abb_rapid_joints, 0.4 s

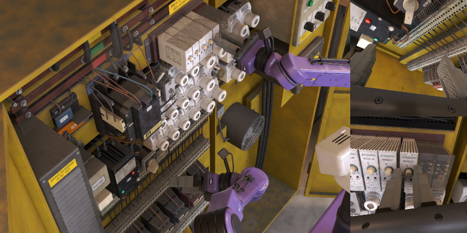R joints 153 51 71 106 40 69 34, 564 -206 1426, 100 0 0, 0 -97 24, 17. L joints 146 0 55 115 37 111 32, 507 60 1092, 85 46 -26, 1 -49 -87, 94. Torso joints 697. Camera -92 671 2351, 46 -47 -75, -76 -65 -6
T_ROB_R: MoveAbsJ [153.4,50.6,71.3,105.6,40.1,69.4,33.6], vmax, fine, tool0;
T_ROB_R: g_MoveTo 16.9;
T_ROB_L: MoveAbsJ [145.8,0.0,55.2,115.1,37.4,111.2,31.7], vmax, fine, tool0;
T_ROB_L: g_MoveTo 94.0;
Set_torso [697.3];

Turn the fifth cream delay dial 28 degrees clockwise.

T_ROB_R: MoveAbsJ [152.8,49.9,71.2,104.6,39.8,68.8,34.1], vmax, fine, tool0;
